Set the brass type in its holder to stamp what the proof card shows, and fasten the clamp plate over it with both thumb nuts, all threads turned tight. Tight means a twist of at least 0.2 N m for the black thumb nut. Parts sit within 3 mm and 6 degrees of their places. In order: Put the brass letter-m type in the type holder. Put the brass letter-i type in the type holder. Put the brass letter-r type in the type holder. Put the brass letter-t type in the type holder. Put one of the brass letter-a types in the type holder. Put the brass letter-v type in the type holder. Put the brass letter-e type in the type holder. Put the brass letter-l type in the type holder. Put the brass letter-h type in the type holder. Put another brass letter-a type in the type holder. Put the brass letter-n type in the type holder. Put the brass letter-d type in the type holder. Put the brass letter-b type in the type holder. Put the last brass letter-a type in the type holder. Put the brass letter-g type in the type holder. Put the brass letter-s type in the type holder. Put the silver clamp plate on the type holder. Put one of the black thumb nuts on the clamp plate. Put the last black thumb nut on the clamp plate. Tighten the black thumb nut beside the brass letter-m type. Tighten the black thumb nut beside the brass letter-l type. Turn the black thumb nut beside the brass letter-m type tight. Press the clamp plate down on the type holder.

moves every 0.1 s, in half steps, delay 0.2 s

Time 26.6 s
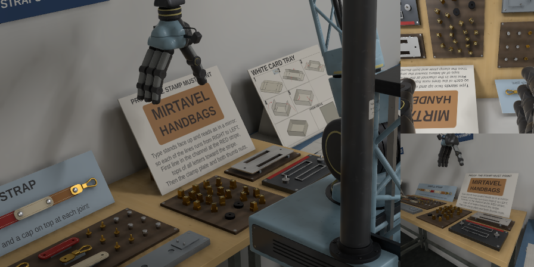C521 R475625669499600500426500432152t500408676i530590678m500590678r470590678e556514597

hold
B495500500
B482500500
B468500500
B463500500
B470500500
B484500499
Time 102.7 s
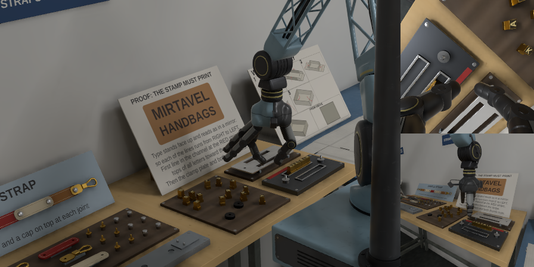C521 R533689689495600500401495488020t500478675i530622659m500521678r470625657e587534630

R412498482499396502500
R412500480500396500500
R410502479500396500500
R412502480499396502500
R422500483498400501500
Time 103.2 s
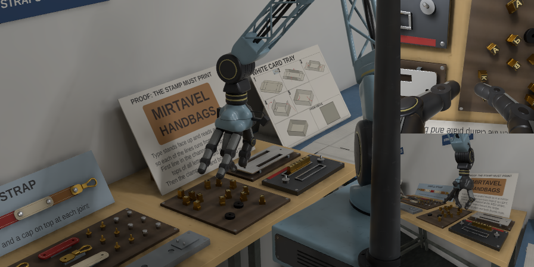C521 R509689684498600496454496411021t500477675i530622659m500521678r470625657e585544641

R431500486500406500500
R445508488500424500500
R461516490500446500500e489536530
R480518496499470502500
R492516498499486502500
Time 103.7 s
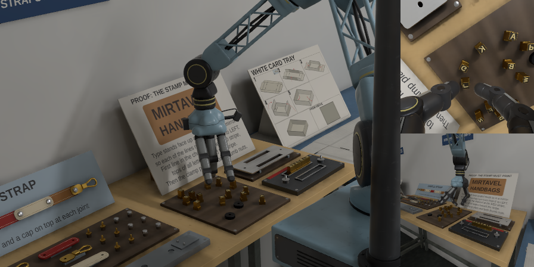C521 R493690680502600495525495403021t500477675i530622659m500521678r470625657e581553649

R497508497
hold
hold
hold
R500504500
R502510501502500501500
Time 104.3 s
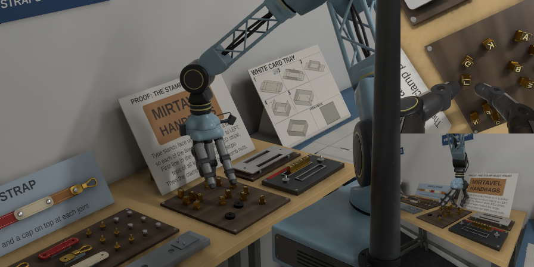C521 R491693679502600495535495407021t500477675i530622659m500521678r470625657e580557653

R502518501
R501522498
R501520498
R500514500
hold
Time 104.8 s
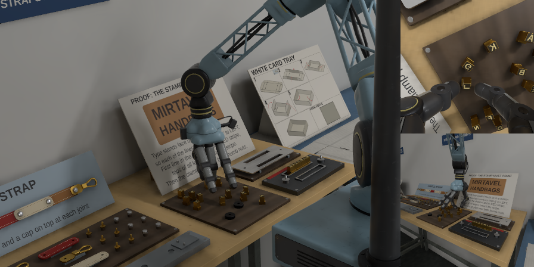C521 R491697679501600496535495406021t500477675i530622659m500521678r470625657e579559654

hold
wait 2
R500500500t500503500i500503497m500497500
Rt500504500m500495500
hold
Rt500504500i500503497m500495500
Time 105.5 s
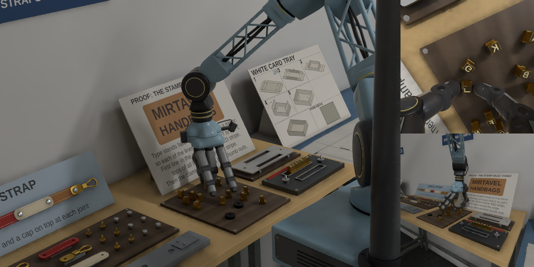C521 R491698680501600496535496406020t500477675i530622659m500520678r470625657e579559654

Rt500504500m500495500
Rt500504500m500495500
Rt500501500m500497499
Rt500505498i500502499m500491496r500496504
Rt500509496i500498502m500485493r500493506
Rt500510495i500493505m500483492r500493506
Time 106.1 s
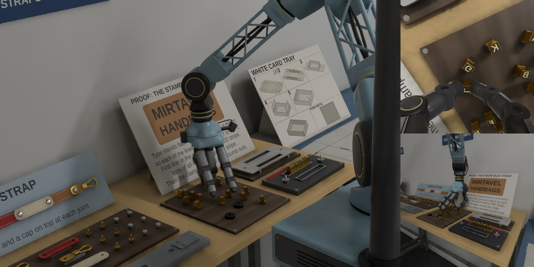C521 R491698679501600496535496406009t500482676i530621661m500514678r470625657e579559654

R500494500t500511496i500492506m500483493r500492506
R500482500i500492506r500492506
R500468500500502500500i500492505r500492506
R502454499i500492505r500492505
R510456501500512500500i500492505r500492505
